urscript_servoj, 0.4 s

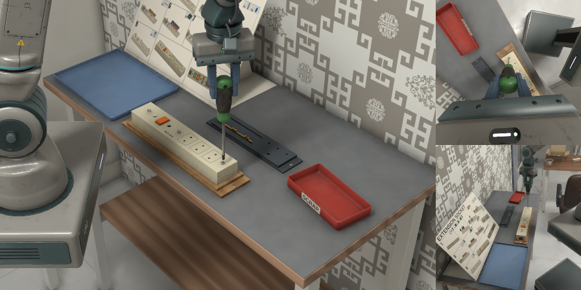R joints -12 11 13 119 -3 51 103, 427 157 231, -1 0 -100, -97 -23 1, 31. Torso joints 580. Base. Camera 434 -976 951, -1 80 -60, 100 1 -1
servoj([-0.2019, 0.1860, 0.2241, 2.0764, -0.0517, 0.8902, 1.7929])
rq_move(184)
set_torso([0.580])
set_base([0.000, 0.000, 0.0000])

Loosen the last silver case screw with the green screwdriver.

servoj([-0.2773, 0.1901, 0.1409, 2.0940, -0.0379, 0.8619, 2.4098])
rq_move(205)
set_base([0.000, 0.000, 0.0002])
